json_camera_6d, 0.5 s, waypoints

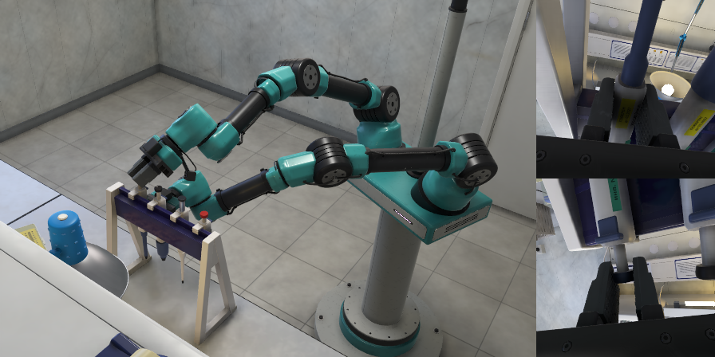R -315 -3 1345, -71 69 -12, 58 48 -66, 18. L -319 109 1426, -57 44 -69, 82 36 -45, 24. Camera 1118, 4 -82 -57
{"right": {"position": [-0.315, -0.003, 1.345], "rotation": [0.399, 0.536, 0.744, 0.577, 0.485, -0.658], "gripper": 0.018}, "left": {"position": [-0.319, 0.109, 1.426], "rotation": [-0.051, 0.819, 0.571, 0.818, 0.363, -0.447], "gripper": 0.024}}

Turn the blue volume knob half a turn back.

{"right": {"position": [-0.315, -0.003, 1.347], "rotation": [0.468, 0.621, 0.629, 0.310, 0.551, -0.775], "gripper": 0.029}, "left": {"position": [-0.319, 0.109, 1.426], "rotation": [-0.041, 0.822, 0.568, 0.818, 0.355, -0.453], "gripper": 0.000}}
